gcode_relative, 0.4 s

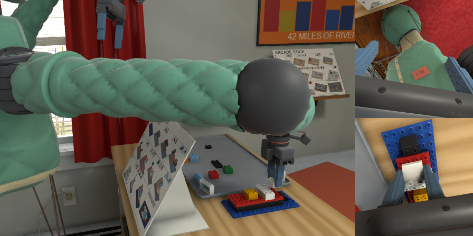R 725 -450 879, -1 0 -100, -34 -94 0, 30. L 365 -90 1310, -21 -15 -97, -72 -65 26, 110. Base. Camera -42 -1020 1336, 55 79 -27, 82 -58 -2

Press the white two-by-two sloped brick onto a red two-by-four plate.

T1 G91 G1 X1.5 Y0.4 Z-6.2 A0.0 B0.0 C0.0 S0.0
T2 G91 G1 X-0.4 Y-0.2 Z0.0
